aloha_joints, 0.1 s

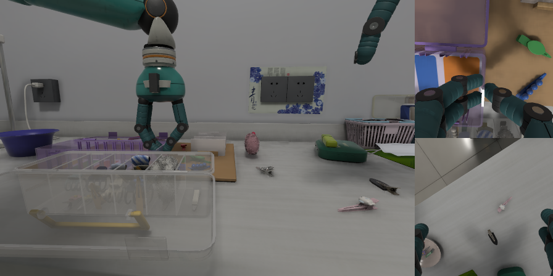R joints 137 52 -72 105 112 -98 -4, 438 -33 942, 0 0 -100, 0 100 0, 126, tips 0 -75 146, 12 74 147, -12 74 147. L joints 132 103 -102 124 -80 78 -14, 428 338 801, 0 0 -100, 50 -87 0, 0, tips 0 7 145, 12 -8 146, -12 -8 147. Torso joints 306. Base. Head 34 10. Camera 163 52 885, 81 56 -17, 56 -83 0
[2.299, 1.798, -1.773, 2.168, -1.396, 1.356, -0.240, 0.00, 0.000, 0.007, 0.145, 0.012, -0.008, 0.146, -0.012, -0.008, 0.147, 2.393, 0.908, -1.248, 1.835, 1.959, -1.704, -0.066, 1.00, 0.000, -0.075, 0.146, 0.012, 0.074, 0.147, -0.012, 0.074, 0.147, 0.306, 0.000, 0.000, 0.000, 0.599, 0.174]

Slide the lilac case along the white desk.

[2.287, 1.851, -1.769, 2.172, -1.400, 1.364, -0.288, 0.00, 0.000, -0.005, 0.140, 0.012, -0.001, 0.143, -0.012, 0.000, 0.143, 2.393, 0.907, -1.248, 1.836, 1.959, -1.704, -0.066, 1.00, 0.000, -0.075, 0.146, 0.012, 0.074, 0.147, -0.012, 0.074, 0.147, 0.306, 0.000, 0.000, 0.000, 0.599, 0.174]
